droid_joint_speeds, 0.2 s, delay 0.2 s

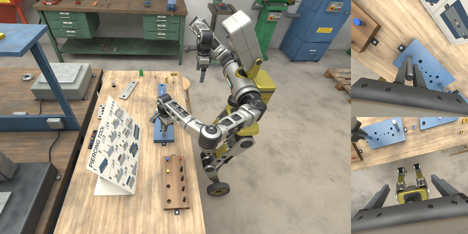R joints 128 25 -82 110 131 -99 91, 276 -45 333, 0 0 -100, 0 -100 0, 110. L joints 92 36 -93 93 91 -88 87, 479 151 100, 1 0 -100, 50 -87 0, 17. Torso joints 417. Base. Camera 507 833 921, -9 -68 -73, -100 7 5

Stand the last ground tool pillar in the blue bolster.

[0.00, 0.00, 0.00, 0.00, 0.00, 0.00, 0.00, 0.00, 0.00, 0.00, 0.00, 0.00, 0.00, 0.00, 0.00, 0.72, 0.000, 0.000, 0.000, 0.00]
